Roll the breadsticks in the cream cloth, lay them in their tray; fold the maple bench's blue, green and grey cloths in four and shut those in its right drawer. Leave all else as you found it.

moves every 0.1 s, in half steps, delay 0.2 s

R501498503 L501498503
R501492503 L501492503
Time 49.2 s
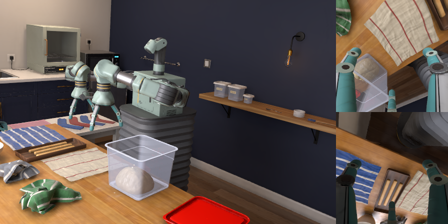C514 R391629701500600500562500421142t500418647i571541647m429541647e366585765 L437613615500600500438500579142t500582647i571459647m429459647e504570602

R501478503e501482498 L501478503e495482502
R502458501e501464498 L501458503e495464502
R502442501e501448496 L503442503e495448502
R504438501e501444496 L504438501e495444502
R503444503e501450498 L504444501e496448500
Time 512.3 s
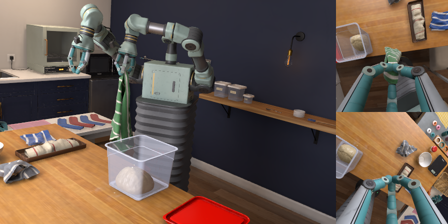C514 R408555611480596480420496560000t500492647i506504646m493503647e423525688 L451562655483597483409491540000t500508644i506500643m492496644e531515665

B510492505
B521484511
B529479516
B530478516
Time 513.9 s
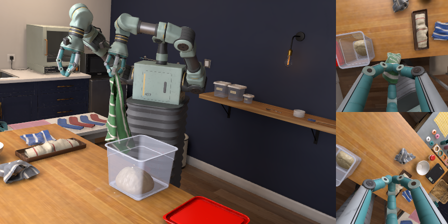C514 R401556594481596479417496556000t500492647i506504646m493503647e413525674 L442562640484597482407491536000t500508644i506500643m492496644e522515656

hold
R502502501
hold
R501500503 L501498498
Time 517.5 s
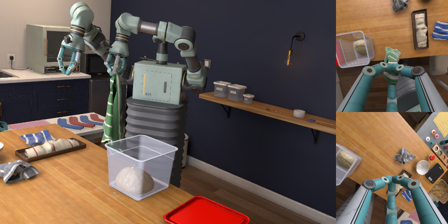C514 R402555596481596479417496556000t500492647i506504646m493503647e413525674 L443561642484597482407491536000t500508644i506500643m492496644e522515656

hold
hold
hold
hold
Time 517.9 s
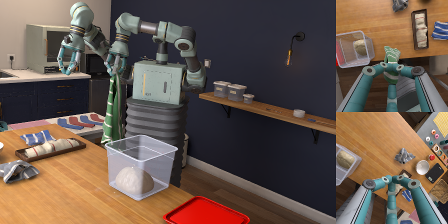C514 R402555596481596479417496556000t500492647i506504646m493503647e413525674 L443561642484597482407491536000t500508644i506500643m492496644e522515656

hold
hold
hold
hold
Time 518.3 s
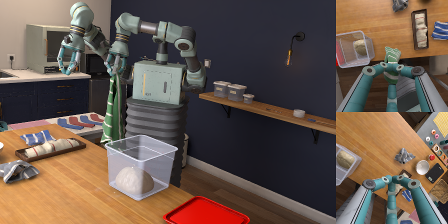C514 R402555596481596479417496556000t500492647i506504646m493503647e413525674 L443561642484597482407491536000t500508644i506500643m492496644e522515656

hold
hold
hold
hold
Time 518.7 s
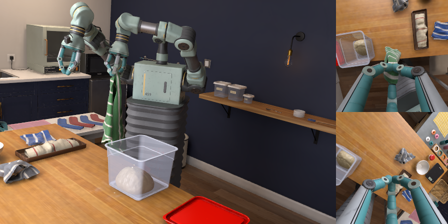C514 R402555596481596479417496556000t500492647i506504646m493503647e413525674 L443561642484597482407491536000t500508644i506500643m492496644e522515656

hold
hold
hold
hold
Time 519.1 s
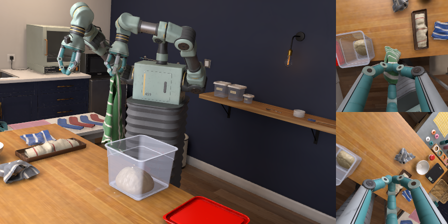C514 R402555596481596479417496556000t500492647i506504646m493503647e413525674 L443561642484597482407491536000t500508644i506500643m492496644e522515656

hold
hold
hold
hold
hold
